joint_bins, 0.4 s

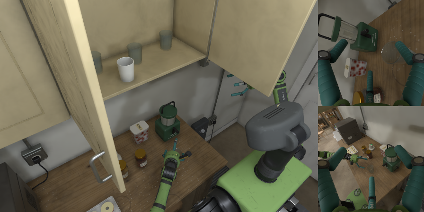R joints 22 54 29 105 -63 86 -51, 445 -318 508, 50 84 -21, 85 -43 31, 102. L joints 19 32 -50 111 -154 30 -21, 492 -19 164, 61 -69 -38, -78 -43 -47, 102. Torso joints 928. Camera -23 464 1166, 59 -42 -69, -58 -81 0

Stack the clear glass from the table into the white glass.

128 128 128 128 128 128 128 255 122 123 134 123 139 124 111 254 128
